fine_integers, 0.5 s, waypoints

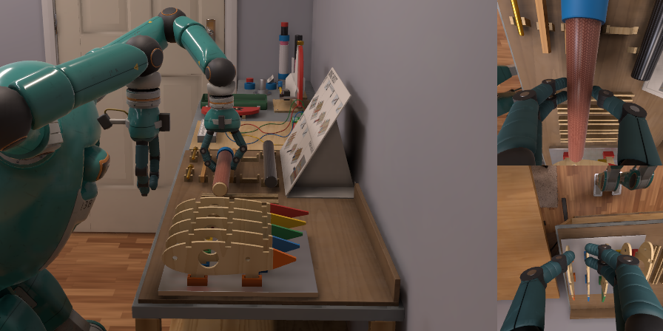R 315 -307 201, 0 0 -100, 0 100 0, 15, tips 0 -17 146, 12 15 147, -12 15 146. L 440 200 86, 3 -3 -100, 100 -1 4, 31, tips 0 23 145, 12 -24 146, -12 -24 147. Base. Camera 504 -1585 628, 0 96 -29, 100 0 1
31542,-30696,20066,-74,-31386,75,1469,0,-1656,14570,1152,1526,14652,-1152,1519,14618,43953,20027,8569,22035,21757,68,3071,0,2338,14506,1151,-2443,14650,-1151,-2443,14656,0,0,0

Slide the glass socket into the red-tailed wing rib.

31543,-30677,20068,-74,-31385,38,1467,0,-1651,14525,1151,1538,14648,-1152,1442,14611,42786,9134,7812,22016,21734,-22,1599,0,103,13629,1151,-593,14069,-1151,-592,14069,-8,13,1
